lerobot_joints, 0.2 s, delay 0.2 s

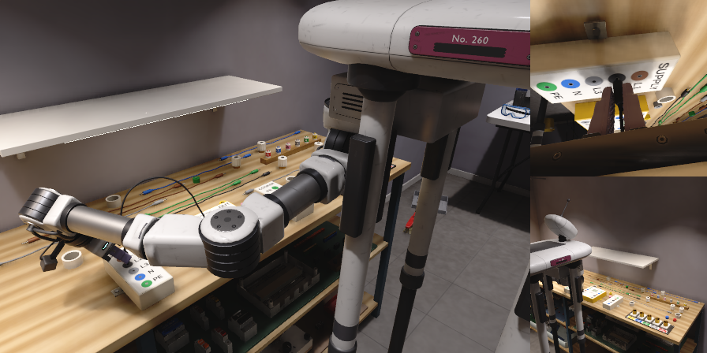R joints -98 82 87 75 65 99 -79, 558 409 76, 9 -56 -82, 99 16 -1, 12. Torso joints 679. Base. Camera -164 662 611, 64 -63 -43, -70 -71 0
{"j1.pos": -98.4, "j2.pos": 82.1, "j3.pos": 87.3, "j4.pos": 75.1, "j5.pos": 64.7, "j6.pos": 98.9, "j7.pos": -78.7, "grip.pos": 10, "t1.pos": 678.7, "forward.pos": 0.0, "left.pos": 0.0, "turn_left.pos": 0.0}

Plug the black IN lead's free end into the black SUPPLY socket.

{"j1.pos": -98.3, "j2.pos": 81.2, "j3.pos": 88.2, "j4.pos": 75.1, "j5.pos": 65.6, "j6.pos": 97.9, "j7.pos": -78.3, "grip.pos": 0, "t1.pos": 678.1, "forward.pos": -0.1, "left.pos": -0.2, "turn_left.pos": 0.0}
